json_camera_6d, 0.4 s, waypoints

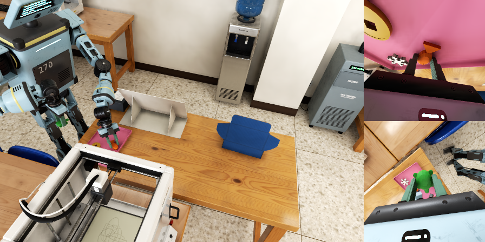R -620 4 1334, -7 73 69, -78 -47 42, 39. L -405 141 1555, 25 91 32, 79 -38 48, 33. Base. Camera 1219, 6 -72 -69
{"right": {"position": [-0.620, 0.004, 1.334], "rotation": [-0.621, 0.507, -0.597, -0.781, -0.465, 0.417], "gripper": 0.039}, "left": {"position": [-0.405, 0.141, 1.555], "rotation": [-0.556, -0.134, 0.820, 0.793, -0.381, 0.475], "gripper": 0.033}, "base": [0.000, 0.000, 0.000]}

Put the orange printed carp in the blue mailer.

{"right": {"position": [-0.620, 0.004, 1.334], "rotation": [-0.621, 0.507, -0.597, -0.781, -0.466, 0.417], "gripper": 0.036}, "left": {"position": [-0.405, 0.124, 1.539], "rotation": [-0.558, -0.136, 0.819, 0.793, -0.380, 0.477], "gripper": 0.030}, "base": [0.000, 0.000, 0.000]}
